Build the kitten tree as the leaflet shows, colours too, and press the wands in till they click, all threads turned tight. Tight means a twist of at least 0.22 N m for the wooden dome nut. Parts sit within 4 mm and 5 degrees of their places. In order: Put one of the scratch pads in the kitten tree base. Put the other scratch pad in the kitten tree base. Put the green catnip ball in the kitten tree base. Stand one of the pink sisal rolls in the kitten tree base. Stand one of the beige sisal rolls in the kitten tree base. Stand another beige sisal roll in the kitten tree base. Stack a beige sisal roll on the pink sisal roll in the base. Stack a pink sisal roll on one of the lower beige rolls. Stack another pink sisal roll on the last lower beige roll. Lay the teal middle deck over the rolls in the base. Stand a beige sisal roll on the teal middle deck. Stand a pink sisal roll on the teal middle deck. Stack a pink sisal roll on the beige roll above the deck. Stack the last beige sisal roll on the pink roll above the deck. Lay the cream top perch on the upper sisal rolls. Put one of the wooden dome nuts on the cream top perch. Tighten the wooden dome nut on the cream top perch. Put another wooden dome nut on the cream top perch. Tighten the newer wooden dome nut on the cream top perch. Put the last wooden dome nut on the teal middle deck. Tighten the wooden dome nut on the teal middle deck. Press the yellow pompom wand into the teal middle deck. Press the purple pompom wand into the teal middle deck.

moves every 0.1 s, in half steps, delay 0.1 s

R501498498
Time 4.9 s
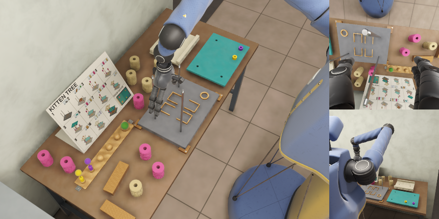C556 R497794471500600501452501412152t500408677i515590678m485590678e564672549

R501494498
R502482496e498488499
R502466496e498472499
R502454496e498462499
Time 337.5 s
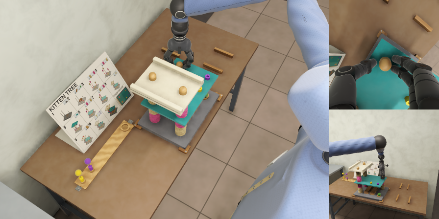C556 R516820540501600500600499507038t500469677i515530678m485529678e612690517

R502496492500404500500t500505500i500496500m500495500e486480498
R502498495500404500500t500505500e484476497
R500496496499402502500t500505500i500496500m500495500
R501496494499406502500t500504500i500496500
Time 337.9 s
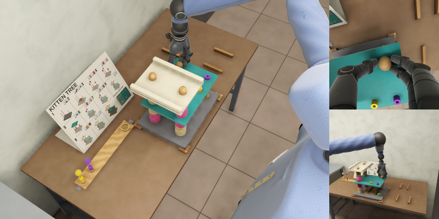C556 R516820539501600500569499572029t500474677i515526678m485525678e610684517

R502494496502462501500i500496500m500501500
R498496499502542501500t500502499i500499500m500497499
R498498499500586500500t500508497i500497499m500493498
R500498500500596500500t500510496i500495498m500490497e501526503
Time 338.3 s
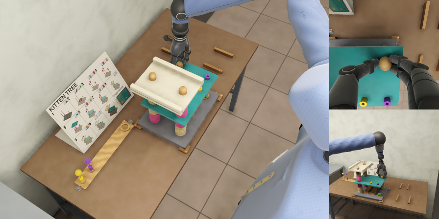C556 R516820539501600501565499576025t500476677i515523678m485524678e610683517

R500496500500598500500t500511496i500493498m500490497
R500496500500598500500t500511496i500493498
R502496501500596500500m500490497
R502494501500598500500t500512496i500493498m500489497
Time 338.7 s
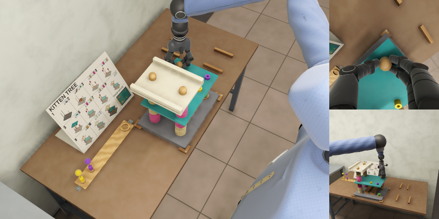C556 R516820539501600500599499512022t500478676i515522677m485523678e612689517

R503496499500598500500t500511496e502526501
R503496499500596500500i500494498m500490497
R503494499500596500500t500510497
R503496499500596500500i500495498m500491497
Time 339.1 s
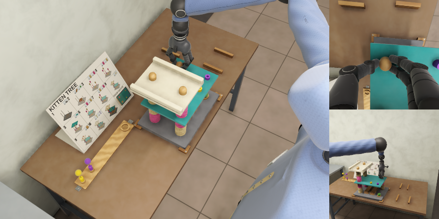C556 R516820540501600500581499442022t500478676i515521677m485523678e614694518

R503496497501598498500t500509497
R503494497501598498500i500495499
R503496497500598500500t500508497i500496499m500492498e502514501
R503496497500598500500
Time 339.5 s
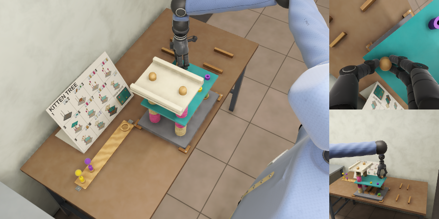C556 R517821540501600500520499402022t500478676i515522677m485523678e616700518

R502496496500596500500
R502496495500596500500t500507498
R502496495500598500500i500496499e504520500
R502496496500596500500m500492498
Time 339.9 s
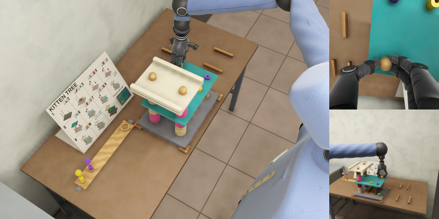C556 R517821540500600499449500414022t500478676i515522677m485523678e618703518

R500496496501594498500t500506498
R500496496501592498500i500497499m500493498e496516498
R500496496500592500500t500505498
R500496496500592500500i500498499m500494498
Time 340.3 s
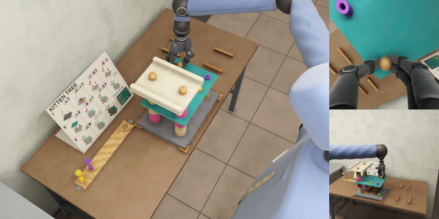C556 R517820539501600500405501469022t500478676i515522677m485523678e619706518

R499496497500594500500e501516498
R499496497500592500500
R499496497500594500500t500507498i500497499m500494498
R499496497500592500500m500493498
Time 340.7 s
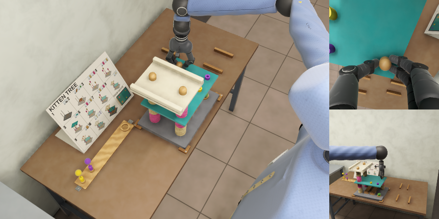C556 R517821538500600500408500539023t500477676i515522677m485523678e620709518

R499496497500592500500t500508497e494514499
R499496497501594498500t500507498m500494498
R498496499501594498500t500503499i500499499m500498499
R498496499502594501500t500499500i500501500m500501500
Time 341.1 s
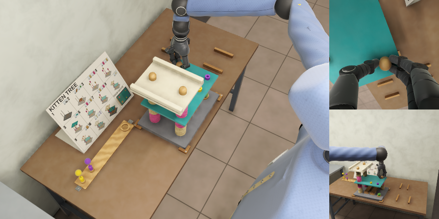C556 R516821538501600500448501585022t500477676i515522677m485523678e619713518

R499496497502566501500t500498500i500502500m500502500e498508499
R501496498500528500500t500497500i500504500m500504500
Rt500496500i500504500m500505500
Rt500495500i500506501m500505500
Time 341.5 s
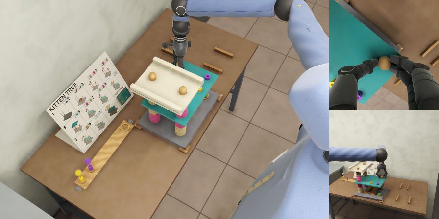C556 R516821539501600500494500600029t500473677i515524677m485525678e619714517

Ri500504501
hold
R500496496500488500500
R502496496500450500500
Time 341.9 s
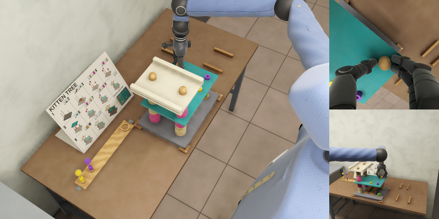C556 R516821539501600500493500600037t500469677i515529678m485529678e619714517

R502496496500418500500
R503496497500406500500
R503496497500406500500e497488501
R503496499502406501500
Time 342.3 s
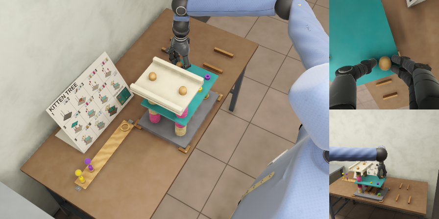C556 R517821538501600500437501578038t500469677i515529678m485529678e620713518

R503496499502408501500
R503498499500408500500e493486501
R503498499500408500500
R500494500500408500500
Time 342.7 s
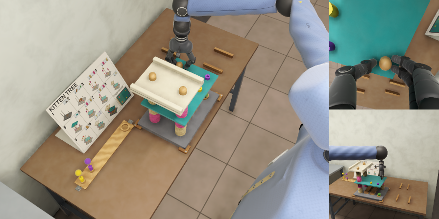C556 R517821539500600500402500518038t500469677i515529678m485529678e620710518

R503496499500408500500
R500496500500408500500e488486501
R500496500500408500500
R498494499500408500500
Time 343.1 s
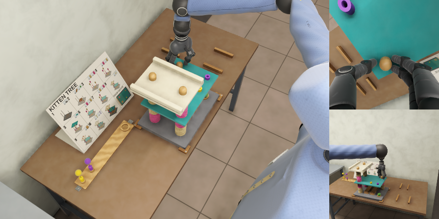C556 R517821539500600500414500450037t500469677i515529678m485529678e619706518

R500498500500404500500e489484499
R498496499502404501500
R496494498502402501500
R499496497500404500500
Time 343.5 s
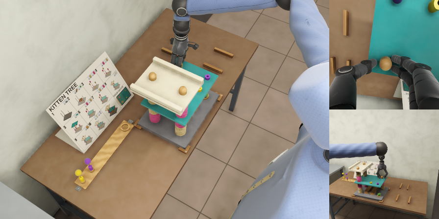C556 R517821540501600500469500405037t500469677i515529678m485529678e618702518

R498496499500404500500e486484502
R496498498500404500500
R497496497500402500500
R497496497500404500500e487482500
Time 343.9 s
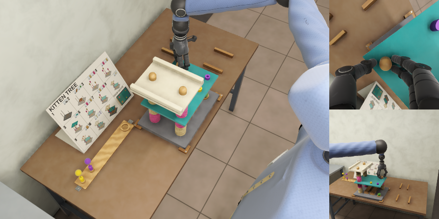C556 R516821540501600499541499409037t500469677i515529678m485529678e616698518

R498496495502402501500
R498496495502402501500
R500496496500404500500
R497496497500404500500e486478498
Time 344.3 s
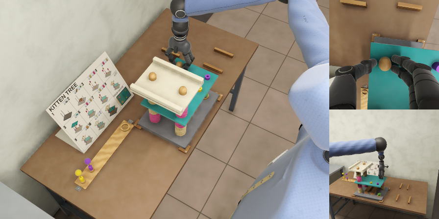C556 R516821540501600500592499462037t500469677i515529678m485529678e614694518

R498496495500404500500
R499496493500404500500
R501496494500404500500t500508500i500493500m500492500
R501496494500404500500t500512500i500488500m500488500e484476497
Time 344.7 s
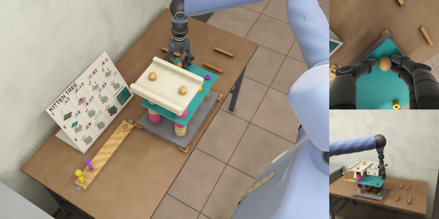C556 R516821539501600500594499534037t500469677i515529678m485529678e611689517

R501496494500404500500t500508500i500493500m500492500
R500496496500404500500t500505498i500497499m500497499
R502498495500416500500t500515493i500490496m500489495
R502498496499452502500t500525487i500482492m500481491
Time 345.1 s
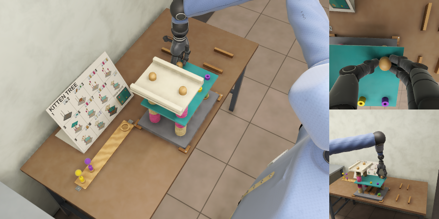C556 R516820539501600501554499584025t500476677i515523678m485524679e609683517

Rt500526487i500481492m500480491
Rt500527487i500479492m500477491
Rt500526488i500480493m500478492
R499494497500512500500t500521492i500485495m500482494
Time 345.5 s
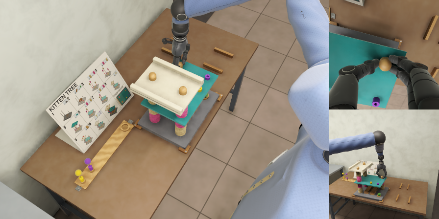C556 R516821539501600500536500593021t500478676i515521677m485523677e609682517

R499494497500550500500t500519493i500487496m500484495
R498494499500584500500
R500494500500596500500t500520492i500485495m500482494e501526503
R500494500500598500500t500524489i500482493m500479492
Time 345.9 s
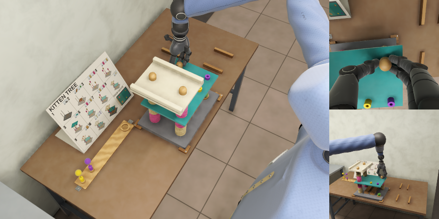C556 R516821539501600500565499576022t500478676i515521677m485523678e610685517

R500494500500598500500t500527487i500480492m500477491
R500494500500598500500
R502494501500598500500e504524502
R503494499500600500500
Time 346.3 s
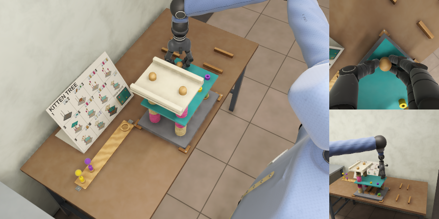C556 R516821540501600500600499502021t500478676i515521677m485523678e612690518

R503494499500598500500
R501494498500598500500
R501494498502598501500
R503494499502596501500e506520501
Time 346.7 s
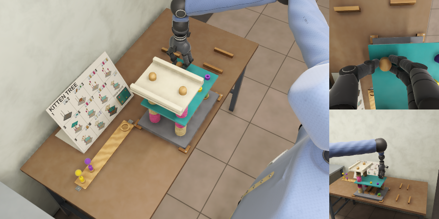C556 R516821540501600500574499433021t500478676i515520677m485523678e615695518

R503494497500598500500
R501494498500598500500
R501494498502598501500e504520500
R502494496502596501500
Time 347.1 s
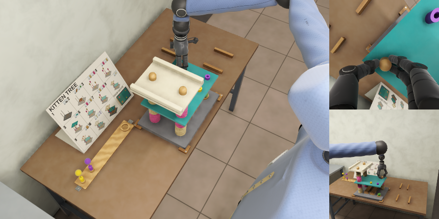C556 R517821540501600500509500400021t500478676i515520677m485523678e617700518

R502494496500594500500
R501494498500594500500
R501494498502590501500e497510501
R499494497502582501500e490482502
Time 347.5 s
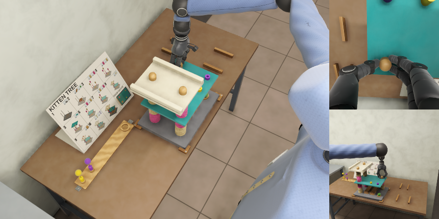C556 R517821539500600500441500419021t500478676i515520677m485523678e618704518

R499494497500572500500
R499494497500568500500e488482501
R501494498500568500500e490482502
R499494497500566500500
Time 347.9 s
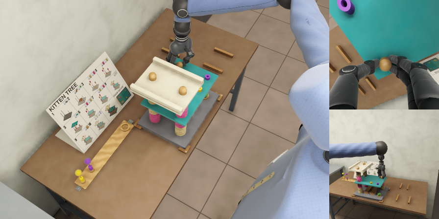C556 R517821539500600500407500462021t500478676i515520677m485523678e618701518

R499494497500566500500
R498494499501568498500
R499494497501568498500
R499496497500568500500e487472500
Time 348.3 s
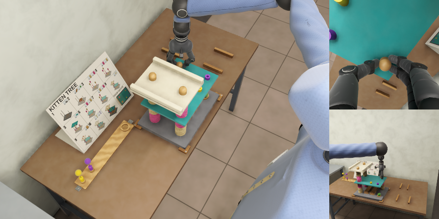C556 R517821538500600500400500506021t500478676i515520677m485523678e618702518

R500496500500568500500e484462501
R500496500500568500500
R500496500500564500500e497510503
R501496498500548500500
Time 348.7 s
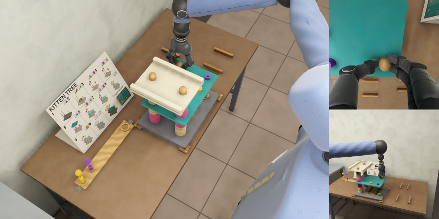C556 R517821538500600500419500559020t500478675i515519677m485522677e617699518

R499496497500532500500
R501496498500496500500
hold
hold
